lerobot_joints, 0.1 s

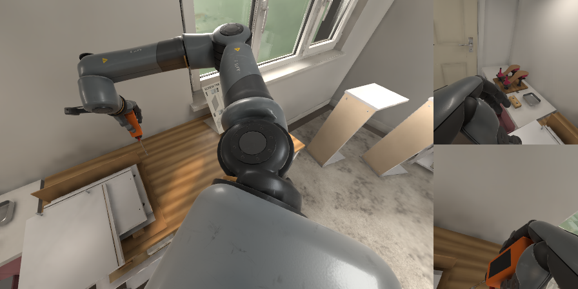R joints 81 83 -79 104 -118 84 -82, 574 -322 1088, 6 0 -100, 58 -81 3, 34, tips 3 22 121, 26 69 125, 6 76 125, -14 68 121. L joints 74 93 -68 138 -136 65 -38, 522 168 1137, 52 -48 -71, -67 -74 0, 49, tips 17 -14 124, 27 -80 125, 6 -80 125, -16 -81 121. Torso joints 729. Base. Head -64 49. Camera 84 -71 1485, 28 -59 -76, -90 -43 0
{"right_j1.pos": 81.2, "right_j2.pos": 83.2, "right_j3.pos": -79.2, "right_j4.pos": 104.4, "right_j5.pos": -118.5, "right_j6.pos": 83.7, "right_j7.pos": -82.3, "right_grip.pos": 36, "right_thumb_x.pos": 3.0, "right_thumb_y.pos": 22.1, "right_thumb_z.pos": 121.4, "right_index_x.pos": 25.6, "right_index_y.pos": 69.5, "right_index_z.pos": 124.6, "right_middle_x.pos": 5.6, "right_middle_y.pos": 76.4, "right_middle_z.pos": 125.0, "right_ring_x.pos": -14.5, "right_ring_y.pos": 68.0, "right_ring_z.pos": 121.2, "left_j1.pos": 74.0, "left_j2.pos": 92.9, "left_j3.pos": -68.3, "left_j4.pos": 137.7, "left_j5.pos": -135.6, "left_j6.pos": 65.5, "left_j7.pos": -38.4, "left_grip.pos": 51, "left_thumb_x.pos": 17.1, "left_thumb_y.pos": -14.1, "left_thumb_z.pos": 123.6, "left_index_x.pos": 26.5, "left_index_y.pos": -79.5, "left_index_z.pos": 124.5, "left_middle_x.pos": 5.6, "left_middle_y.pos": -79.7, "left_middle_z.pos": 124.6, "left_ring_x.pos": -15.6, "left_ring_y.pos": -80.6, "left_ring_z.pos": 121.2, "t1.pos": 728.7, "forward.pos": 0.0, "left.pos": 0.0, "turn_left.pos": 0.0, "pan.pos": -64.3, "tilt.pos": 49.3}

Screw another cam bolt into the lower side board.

{"right_j1.pos": 82.3, "right_j2.pos": 77.3, "right_j3.pos": -78.2, "right_j4.pos": 104.3, "right_j5.pos": -119.5, "right_j6.pos": 84.7, "right_j7.pos": -81.6, "right_grip.pos": 20, "right_thumb_x.pos": 12.1, "right_thumb_y.pos": 54.4, "right_thumb_z.pos": 111.4, "right_index_x.pos": 23.8, "right_index_y.pos": 50.2, "right_index_z.pos": 118.5, "right_middle_x.pos": 5.6, "right_middle_y.pos": 62.8, "right_middle_z.pos": 121.2, "right_ring_x.pos": -13.5, "right_ring_y.pos": 66.8, "right_ring_z.pos": 121.0, "left_j1.pos": 74.0, "left_j2.pos": 93.1, "left_j3.pos": -68.3, "left_j4.pos": 137.8, "left_j5.pos": -135.6, "left_j6.pos": 65.4, "left_j7.pos": -38.4, "left_grip.pos": 51, "left_thumb_x.pos": 17.1, "left_thumb_y.pos": -14.1, "left_thumb_z.pos": 123.7, "left_index_x.pos": 26.3, "left_index_y.pos": -79.7, "left_index_z.pos": 124.5, "left_middle_x.pos": 5.6, "left_middle_y.pos": -79.9, "left_middle_z.pos": 124.6, "left_ring_x.pos": -15.9, "left_ring_y.pos": -80.9, "left_ring_z.pos": 121.2, "t1.pos": 728.8, "forward.pos": 0.0, "left.pos": 0.0, "turn_left.pos": 0.0, "pan.pos": -64.2, "tilt.pos": 49.3}
